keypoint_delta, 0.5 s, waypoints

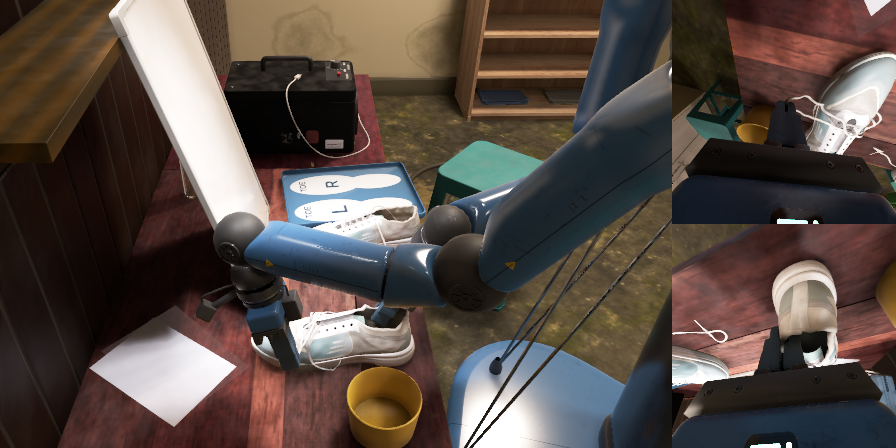R 89 768 758, -42 91 4, -13 -1 -99, 8. L -65 722 614, 28 95 -16, 1 16 99, 2. Base. Camera 825, 1 60 80, 100 -1 0

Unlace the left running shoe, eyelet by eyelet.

R499503502502501490504501506 L500500500500503518500498484 B500500500
